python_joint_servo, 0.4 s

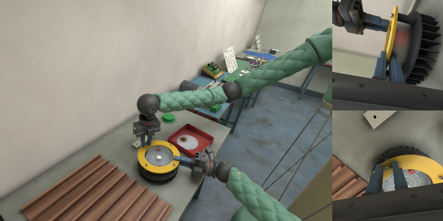R joints 45 10 -44 69 35 -98 94, 899 -38 98, 0 0 -100, -85 -53 0, 20. L joints 38 33 -86 97 -58 -60 20, 757 28 81, 98 -21 -1, -1 0 -100, 7. Torso joints 885. Base. Camera 841 551 658, -2 -85 -53, -100 -3 9
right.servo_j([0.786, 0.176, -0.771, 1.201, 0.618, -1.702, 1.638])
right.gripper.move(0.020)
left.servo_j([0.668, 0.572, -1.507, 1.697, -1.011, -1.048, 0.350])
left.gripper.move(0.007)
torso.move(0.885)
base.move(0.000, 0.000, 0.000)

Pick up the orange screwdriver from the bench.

right.servo_j([0.778, 0.196, -0.724, 1.239, 0.606, -1.744, 1.738])
right.gripper.move(0.026)
left.servo_j([0.668, 0.572, -1.506, 1.698, -1.010, -1.047, 0.350])
left.gripper.move(0.030)
